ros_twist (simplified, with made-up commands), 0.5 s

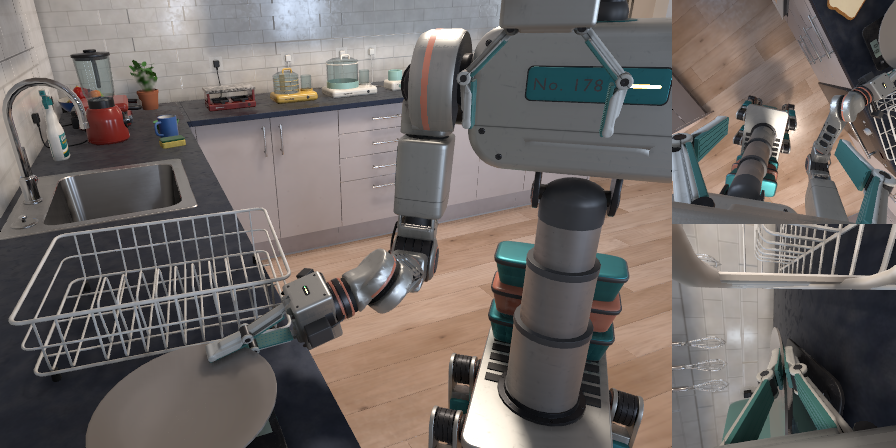R 600 -452 68, 65 -72 -25, -35 0 -94, 3. L 413 -73 375, 0 0 -100, 0 -100 0, 144. Camera 1061 -44 532, -83 -38 -41, -40 91 -4

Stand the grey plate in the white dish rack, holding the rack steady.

right_twist: {linear: {x: 0.025, y: -0.002, z: 0.119}, angular: {x: -0.24, y: 0.14, z: 0.25}}
right_gripper: {position: 0.000}
left_twist: {linear: {x: 0.000, y: 0.000, z: 0.000}, angular: {x: 0.00, y: 0.00, z: 0.00}}
left_gripper: {position: 0.144}
